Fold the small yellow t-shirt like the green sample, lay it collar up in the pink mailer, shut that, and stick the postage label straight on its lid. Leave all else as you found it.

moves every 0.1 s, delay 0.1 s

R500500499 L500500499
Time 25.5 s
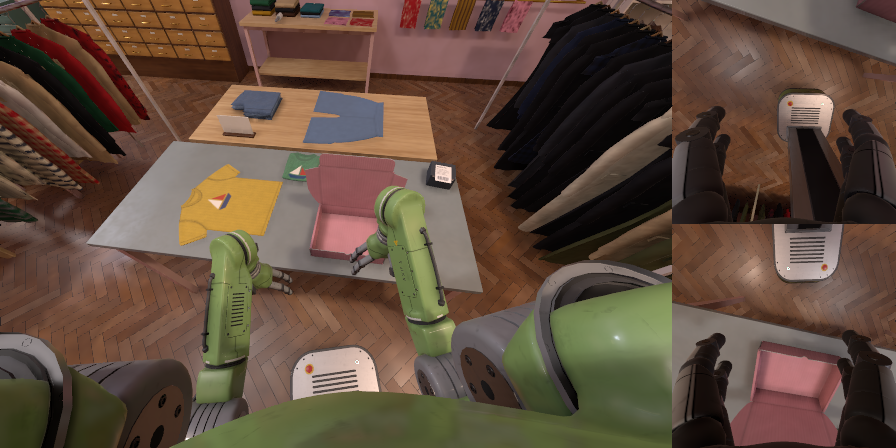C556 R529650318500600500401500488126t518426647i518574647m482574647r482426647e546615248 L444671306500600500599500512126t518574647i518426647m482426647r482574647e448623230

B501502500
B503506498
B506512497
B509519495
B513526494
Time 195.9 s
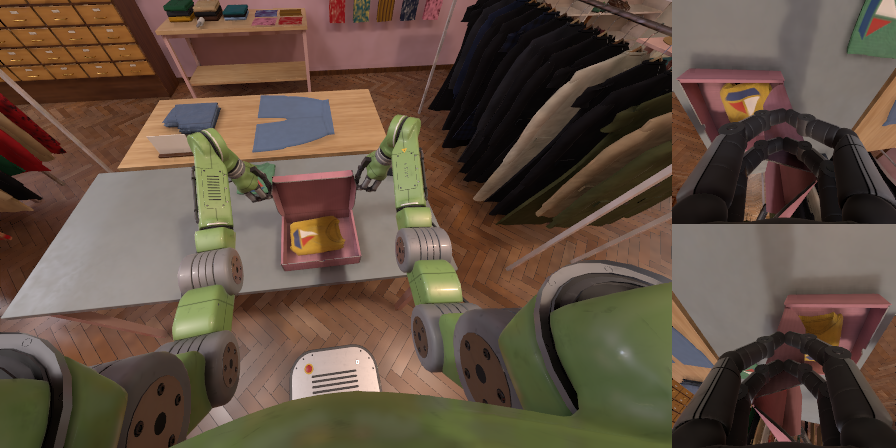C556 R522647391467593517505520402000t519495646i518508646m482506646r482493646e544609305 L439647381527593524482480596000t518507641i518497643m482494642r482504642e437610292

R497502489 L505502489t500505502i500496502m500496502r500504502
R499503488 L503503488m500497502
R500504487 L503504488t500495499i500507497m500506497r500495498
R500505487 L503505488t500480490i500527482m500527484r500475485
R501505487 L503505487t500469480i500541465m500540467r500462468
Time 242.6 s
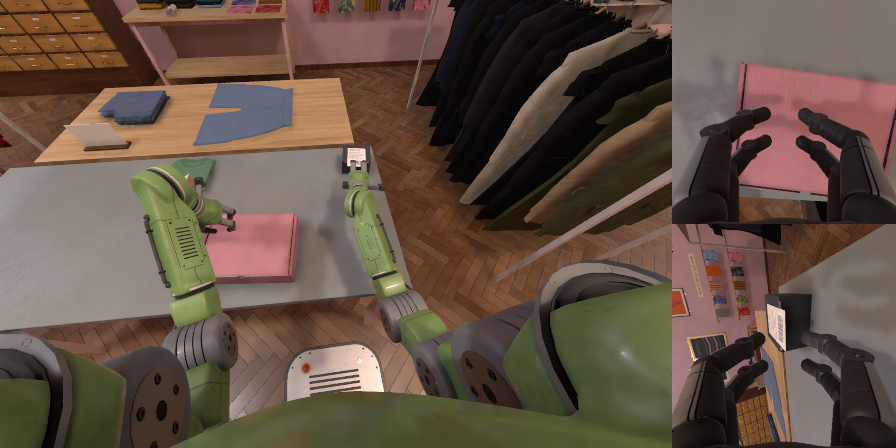C556 R519651411505536593498593464040t519472646i518528646m482528646r482473646e537638279 L412641345496595531599500513030t518523647i518477647m482478647r482523646e440614260

R501509509506500500500
R500505504503500500500
hold
hold
hold
R501502503501500500500t500505500i500496500m500496500r500504500
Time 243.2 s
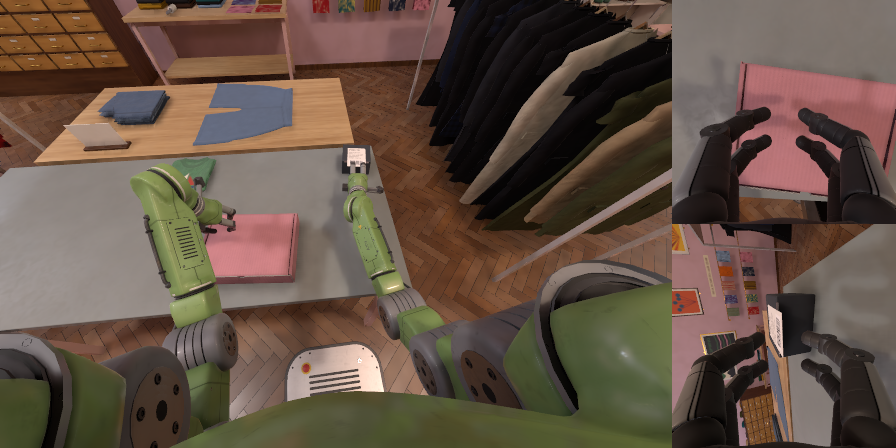C556 R519654414505530595498596470040t519472646i518528646m482528646r482473646e537639280 L412641345496595531599500513030t518523647i518477647m482478647r482523646e440614260

R501504508502500500500
R501505511503500499500t500505500i500496500m500496500r500504500
R501505513504500499500t500505500i500496500m500496500r500504500
R501504515504500500500t500504500i500496500m500496500r500504500
R501503515503500500500i500496500m500496500r500504500
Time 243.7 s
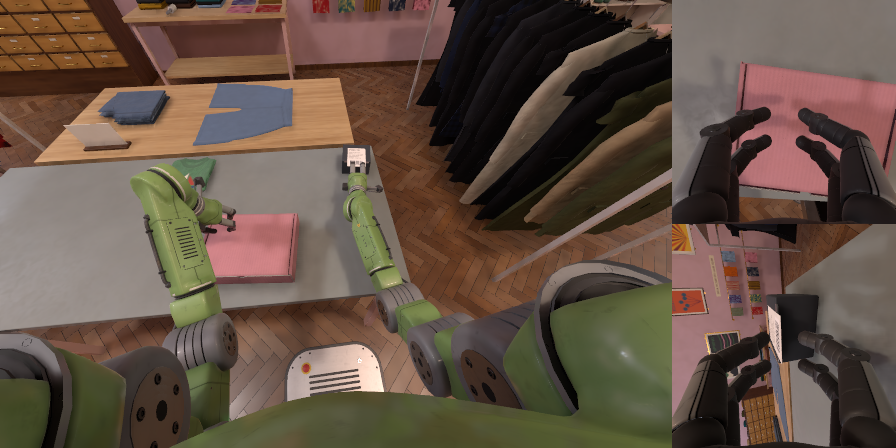C556 R520656418506526596499596474031t519477646i518524646m482524646r482476646e537638284 L412641345496595531599500513030t518523647i518477647m482478647r482523646e440614260

R501502515502500500500t500502500
R501500514502500500500t500509497i500488496m500488496r500512496
R501499512t500501500i500499500m500499500r500501500
R501500509t500498501i500501501m500500501r500499501
R501500505
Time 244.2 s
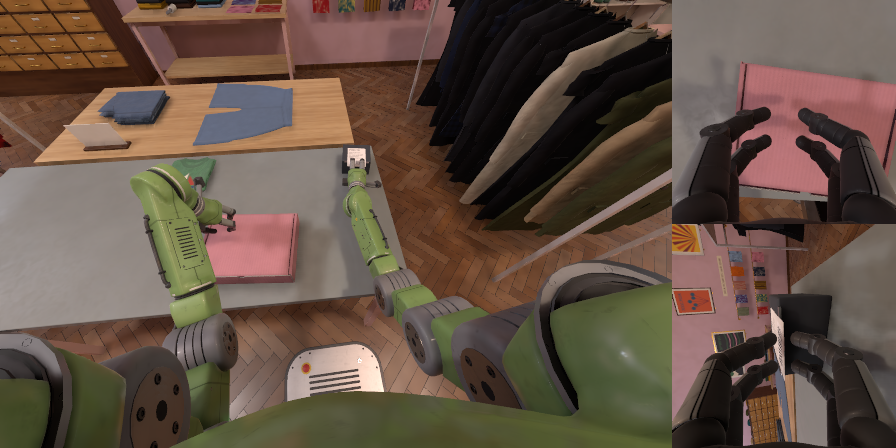C556 R520657428506521598499598479013t519486645i518514644m482515644r482486644e535635292 L412641345496595531599500513030t518523647i518477647m482478647r482523646e440614260

Rm500502501
hold
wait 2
Rt500504500i500497500m500497500r500503500
Rt500506500i500495500m500495500r500505500
R501498499
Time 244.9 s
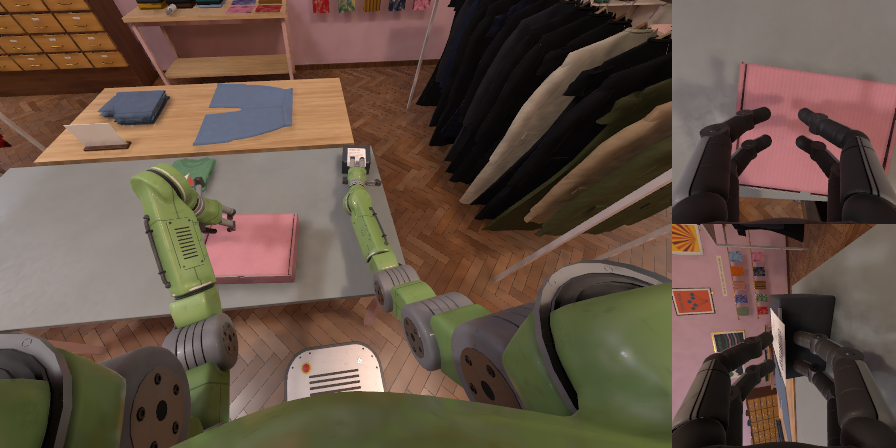C556 R520658429506521597499598479021t519482647i518518647m482519647r482482647e535634293 L412641345496595531599500513030t518523647i518477647m482478647r482523646e440614260

Rt500506500i500495500m500495500r500505500
Rt500506500i500495500m500495500r500505500
Rt500506500i500495500m500495500r500505500
Rt500506500i500495500m500495500r500505500
Rt500501500i500495500m500495500r500505500
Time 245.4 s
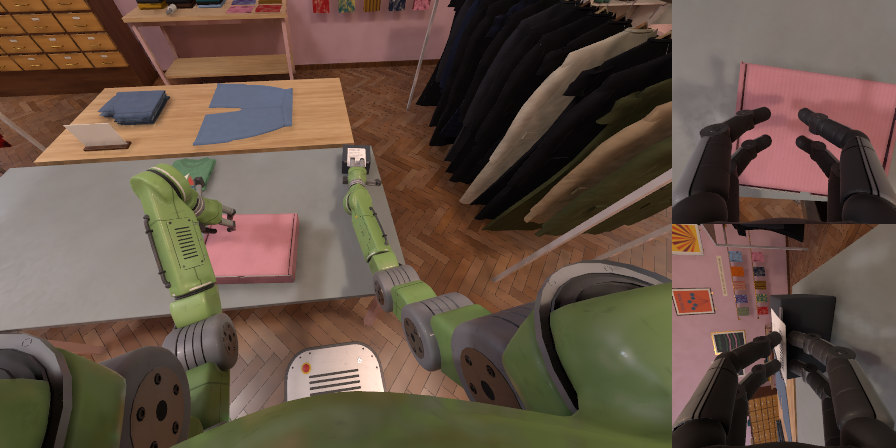C556 R520658429506521598499598479006t519490647i518512647m482512647r482488647e535634293 L412641345496595531599500513030t518523647i518477647m482478647r482523646e440614260

Rt500500499i500495500m500495500r500505500
Rt500504498i500497499m500497499r500503499
Rt500510496i500491495m500491495r500510495
Rt500515493i500485491m500484491r500517490
Rt500515493i500482490m500482490r500519489
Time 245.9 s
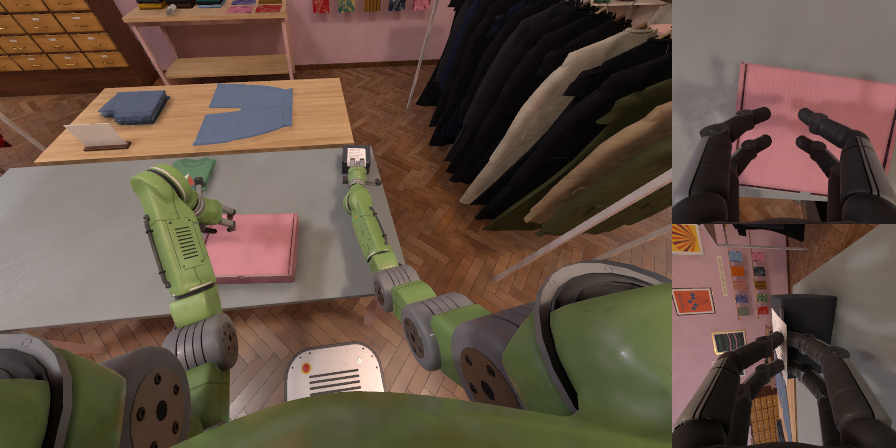C556 R520657429506521598499598479000t519493647i518507646m482507646r482493647e535634294 L412641345496595531599500513030t518523647i518477647m482478647r482523646e440614260

Rr500518490
Rr500517491
R500500498
hold
hold
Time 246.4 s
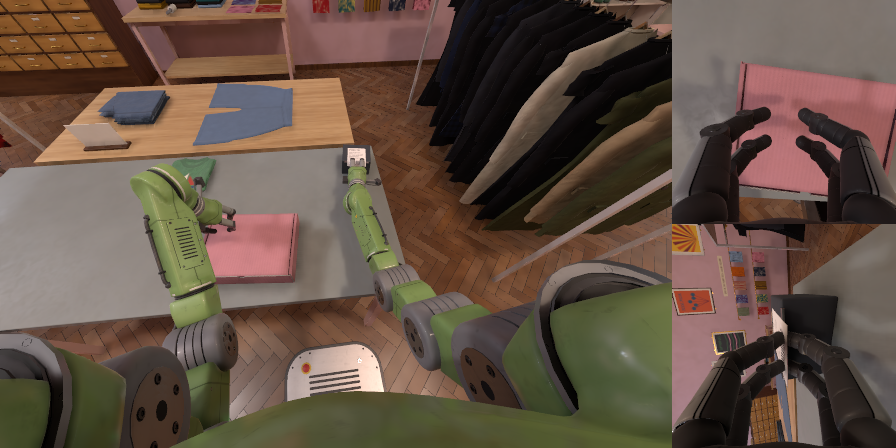C556 R520657429506521598499598479000t519495646i518506646m482506646r482494646e535634294 L412641345496595531599500513030t518523647i518477647m482478647r482523646e440614260

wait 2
R501496499498500501500
R501493500495500501500
R501493500493500500500
R501492500493500500500
R501491500493500501500
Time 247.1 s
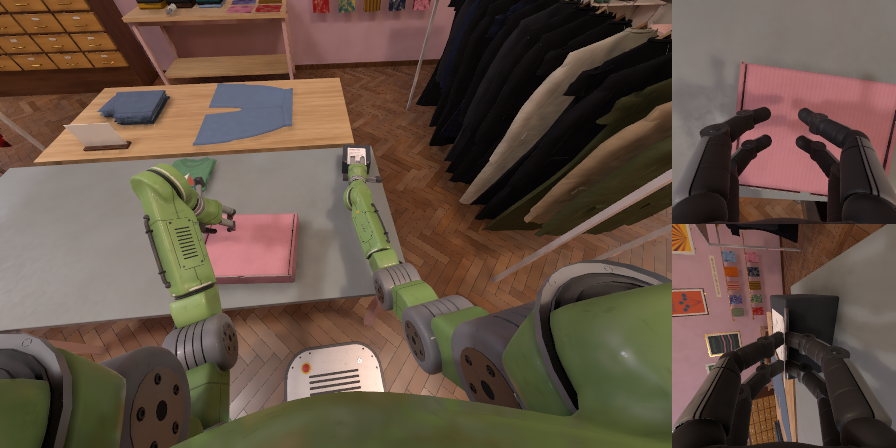C556 R520656429506526596498597474000t519495646i518506646m482505645r482494646e535633294 L412641345496595531599500513030t518523647i518477647m482478647r482523646e440614260

R500492501493500501500
R500495500
hold
hold
R500496500498500500500
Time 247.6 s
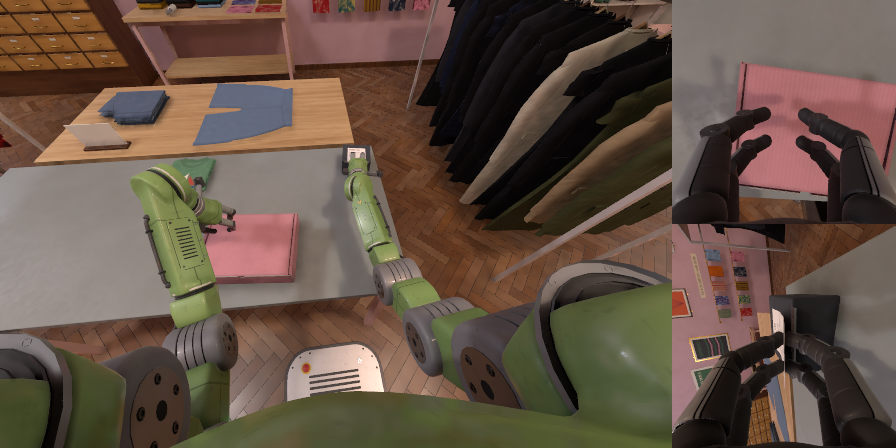C556 R520653430506536593498593464000t519495646i518506646m482505645r482494646e535630296 L412641345496595531599500513030t518523647i518477647m482478647r482523646e440614260

R501494500495500500500
R501491501493500500500
R501490502492500501500
R500488503491500501500
R500485503491500500500
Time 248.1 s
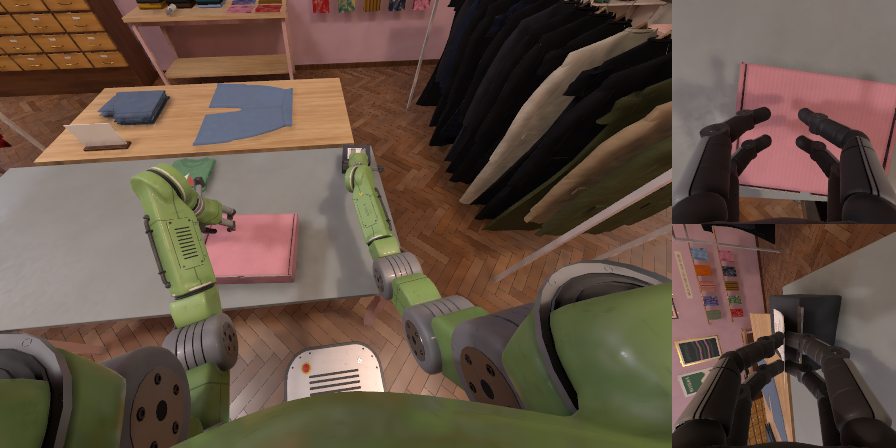C556 R520650431506544589497590456000t519495646i518506646m482505645r482494646e534627299 L412641345496595531599500513030t518523647i518477647m482478647r482523646e440614260

R501483504491500501500
R501483506490500501500
R501480507490500500500
R501479507490500500500
R501478506491500501500
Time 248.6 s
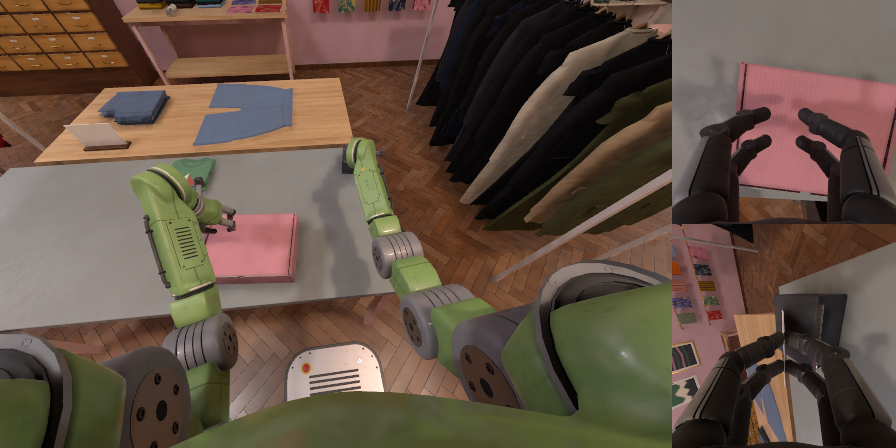C556 R520643433505558581496581442000t519495646i518506646m482505645r482494646e533617309 L412641345496595531599500513030t518523647i518477647m482478647r482523646e440614260

R501476504492500501500
R501477501494500500500
R500479500496500500500m500484492
R500482500497500500500
R501484500498500500500
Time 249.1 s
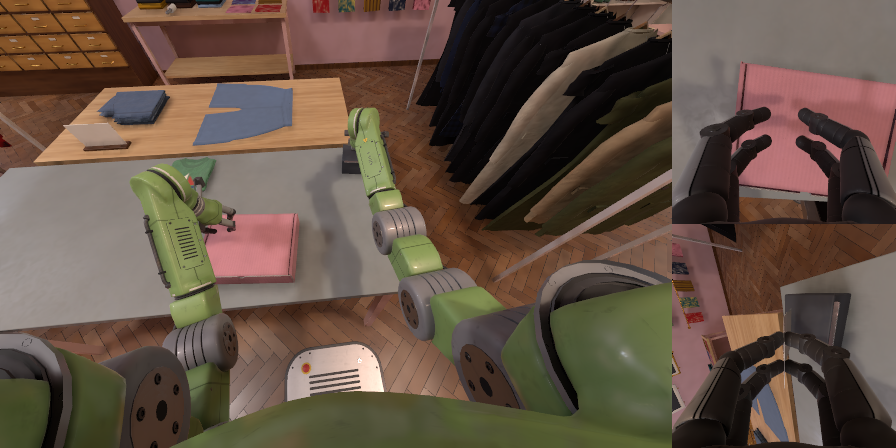C556 R520631436504569572496572431000t519495646i518506646m482505645r482494646e533605316 L412641345496595531599500513030t518523647i518477647m482478647r482523646e440614260

R501491499
hold
hold
hold
R500495499 L501496499
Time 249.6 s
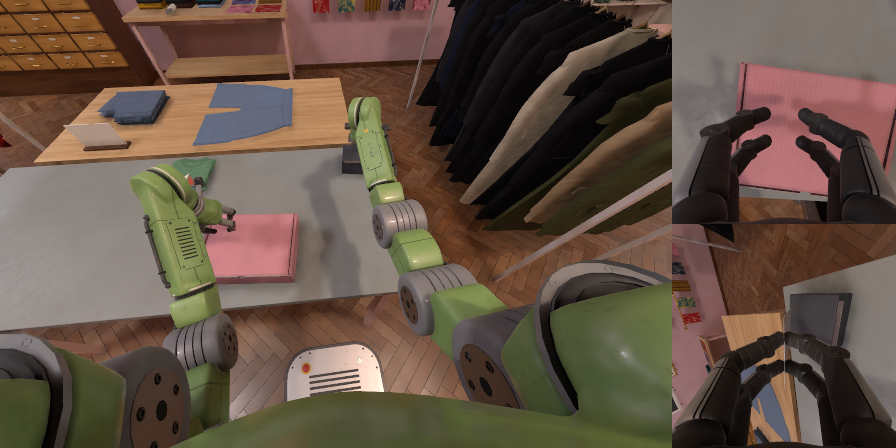C556 R521627436504571571496571429000t519495646i518506646m482505645r482494646e532602318 L412641345496595531599500513030t518523647i518477647m482478647r482523646e440614260

R500489499e500488502 L501489499e500490502
R501481499e500480501 L500481499e500481501
R501475498e500476501 L500475499e499476502
R501472498e500475502 L501472498e499475503
R500473499e500475502 L501473499e499476502
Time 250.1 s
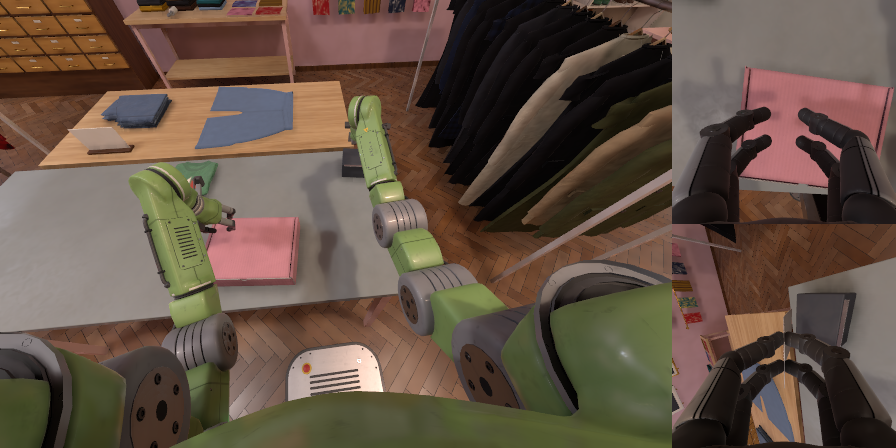C556 R521626436504571571496571429000t519495646i518506646m482505645r482494646e532602318 L412640345496595531599500513030t518523647i518477647m482478647r482523646e440613260

R500476499e500475502 L500476499e499477502
R500478499e500476501 L500478499e499478502
R501478499e500477501 L500479499e500478501
R501477498e500477501 L501478499e500478501
R501477498e500477501 L501477499e500478502
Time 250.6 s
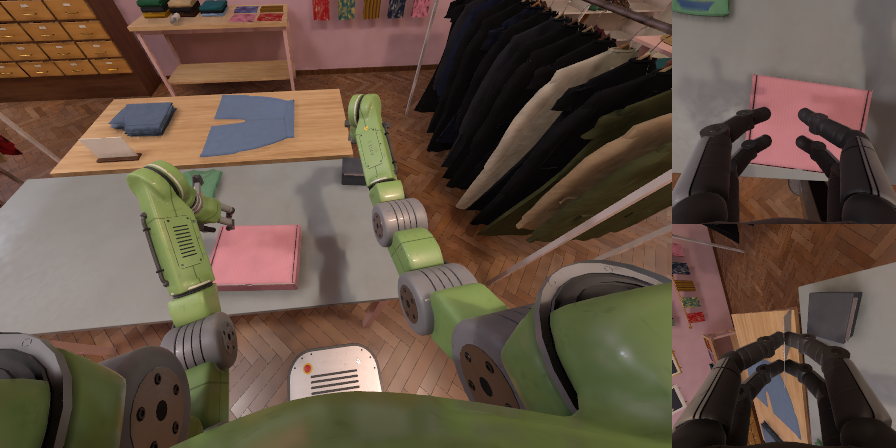C556 R521625436504571570496571429000t519495646i518506646m482505645r482494646e532601318 L412639345496595531599500513030t518523647i518477647m482478647r482523646e440613260

R500480499e500479501 L500480499e500480501
R500487499e500483501 L500487499e500485500
hold
hold
hold
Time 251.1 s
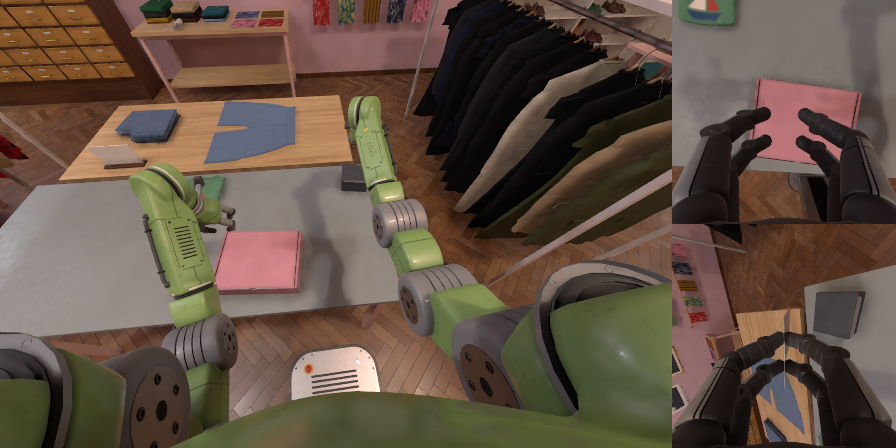C556 R520627436504571571496571429000t519495646i518506646m482505645r482494646e532601318 L412640345496595531599500513030t518523647i518477647m482478647r482523646e440613260

hold
hold
L501499498 B500501500
B498506500
B496515500
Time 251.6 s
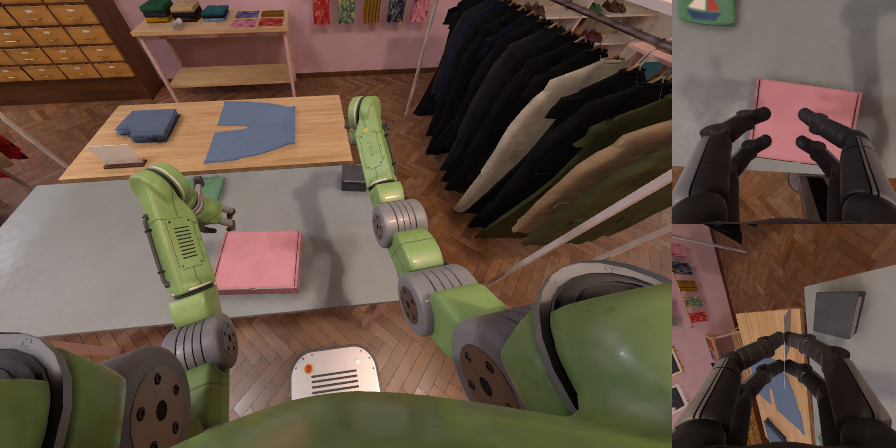C556 R520626436504571571496571429000t519495646i518506646m482505645r482494646e532601318 L412640345496595531599500513030t518523647i518477647m482478647r482523646e440613260

Rm500485493r500518491 B494526499
B491535499
B489543500
B487550500
B486555499
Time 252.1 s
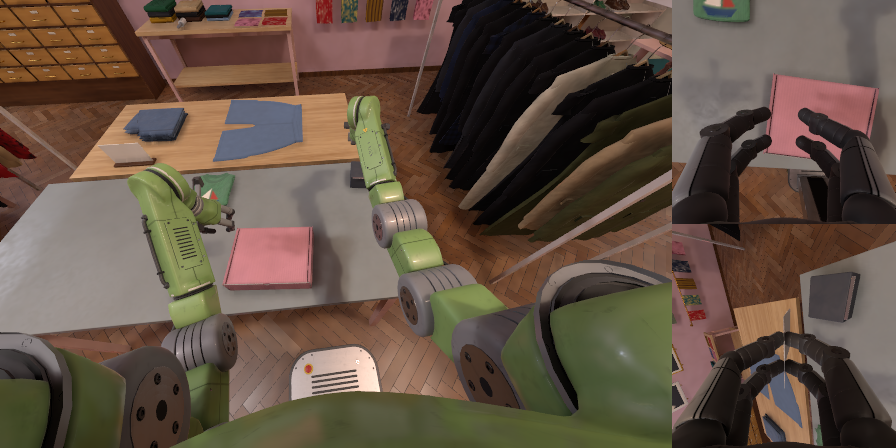C556 R520626435504571570496571429000t519495646i518506646m482506645r482495646e531601317 L412640345495595531599501513030t518523647i518477647m482478647r482523646e438613259

B486557499
B485559499
B485558499
B486556499
B487551499
